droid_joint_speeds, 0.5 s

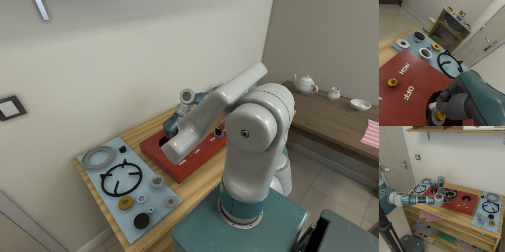R joints 71 62 -67 88 117 -77 -64, 519 -230 947, -1 7 -100, 8 99 7, 0, tips 14 45 124, 17 54 126, 6 45 63, -10 43 56, -22 42 51. Torso joints 658. Base. Camera -24 183 1558, 57 -55 -61, -71 -70 -4

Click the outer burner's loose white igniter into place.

[-0.01, -0.01, -0.01, -0.01, -0.01, 0.00, 0.00, 1.00, 0.000, 0.000, 0.000, 0.000, 0.000, 0.000, 0.000, 0.000, 0.000, 0.000, 0.000, 0.000, 0.000, 0.000, 0.000, -0.001, 0.000, 0.000, 0.000]
